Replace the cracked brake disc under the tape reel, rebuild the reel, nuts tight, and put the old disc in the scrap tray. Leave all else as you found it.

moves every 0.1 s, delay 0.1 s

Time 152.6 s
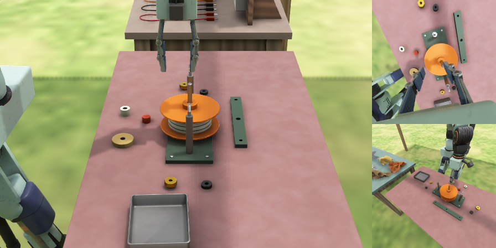C530 R492657588500600499600500499060e436540539

R514528492e519516497
R504537498e519516501
R499539500e517515505
R499534501e514514507
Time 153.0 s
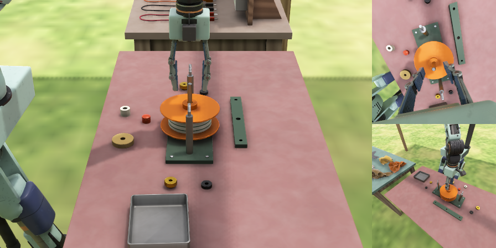C530 R497670585500600499600500499060e445546538

R500525500
R500514500
R500506500
hold
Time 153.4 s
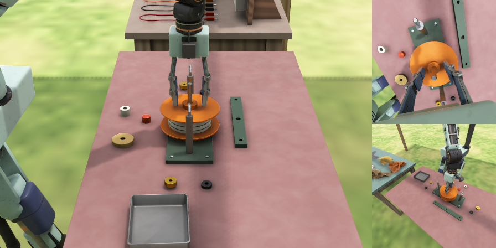C530 R497680585500600499600500499060e449551540

hold
R500499500500500500460
R500499500500500500460
R500500500500500500460
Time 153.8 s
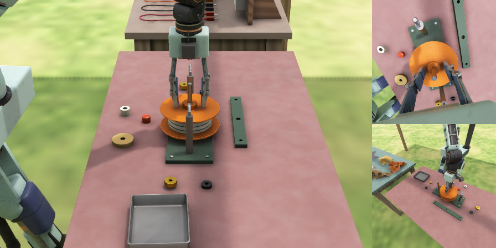C530 R497680585500600499600500499052e450551540

R500500500500500500460
R500500500500500500490
R500500500500500500490
R500500500500500500490
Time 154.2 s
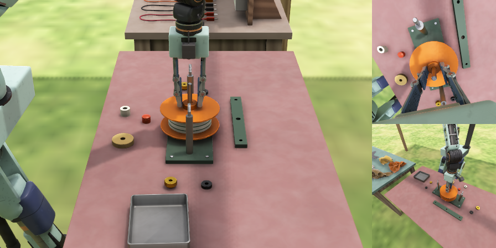C530 R497680585500600499600500499037e450551540

hold
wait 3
R500493500
R500484500
R499471500
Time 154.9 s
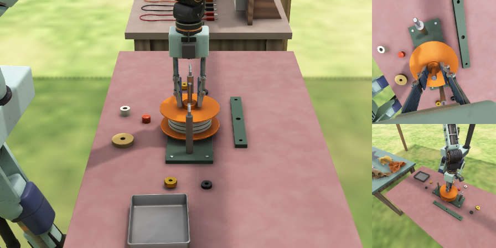C530 R497679585500600499600500499037e449551540

R499460500
R500457500
R500462498
R502474493
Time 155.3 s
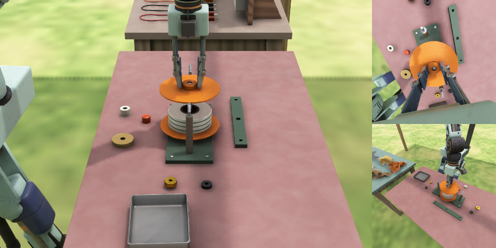C530 R497664585501600499600499499037e442544537

R505486485
R509496472
R513499460
R515500452
